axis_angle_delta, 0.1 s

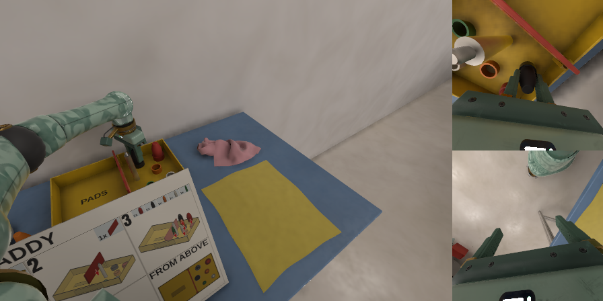R 305 -300 231, 0 0 -100, 0 100 0, 110. L 485 573 48, -1 1 -100, 11 99 1, 31. Base. Head 26 41. Camera 131 36 561, 68 33 -66, 43 -90 0

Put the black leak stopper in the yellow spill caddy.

right position: 0.0 0.0 0.0
left position: 0.1 -0.1 0.0; rotation: -0.62 -0.78 0.02 0.1; gripper: 4.6
base: 0.0 0.0 0.0
head: -0.1 0.0
